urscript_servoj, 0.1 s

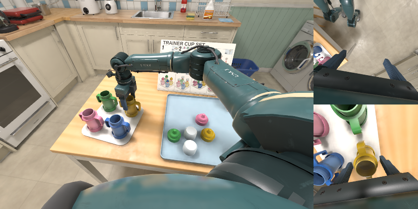R joints 83 28 -93 71 -94 83 1, 558 -167 88, -1 0 -100, 67 -74 0, 80. L joints 22 109 14 123 -54 108 -142, 262 361 372, 0 0 -100, 0 100 0, 110. Torso joints 347. Base. Head -32 45. Camera 98 -43 527, 60 -37 -71, -53 -85 0
servoj([1.4533, 0.4905, -1.6225, 1.2458, -1.6339, 1.4430, 0.0238]) # right
rq_move(70) # right
servoj([0.3774, 1.8983, 0.2391, 2.1530, -0.9396, 1.8845, -2.4802]) # left
rq_move(0) # left
set_torso([0.347])
set_base([0.000, 0.000, 0.0000])
set_head([-0.5543, 0.7870])

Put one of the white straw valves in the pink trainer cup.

set_base([0.000, 0.000, -0.0001])
